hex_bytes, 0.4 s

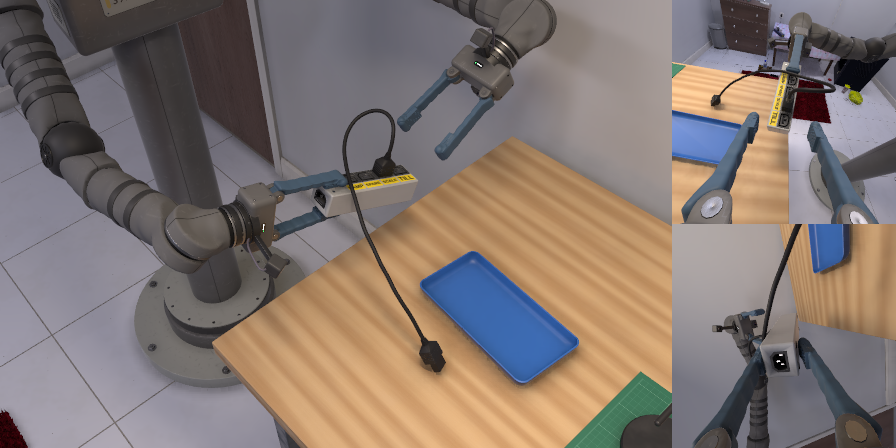R -61 797 847, 81 22 54, -21 97 -9, 44. L 95 771 952, -71 48 -51, -60 -4 80, 78. Camera 986, -5 71 70, 100 7 0

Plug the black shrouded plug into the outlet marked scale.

7F38177F384A7EA767B837E27EB90D7EE7EB8A45FD
